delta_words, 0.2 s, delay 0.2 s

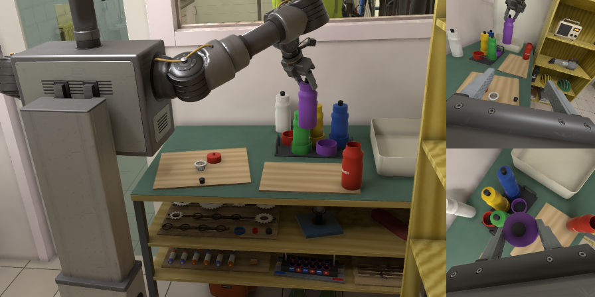R 272 505 1625, 42 86 31, 60 0 -80, 57. L -294 551 1548, 98 18 -6, -6 0 -100, 96. Base. Camera 830, -3 41 91, 100 7 0

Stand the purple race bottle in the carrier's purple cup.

R right 77 down 23 away 72 cw 2 close 10 L right 0 tipaway 0 B500500500
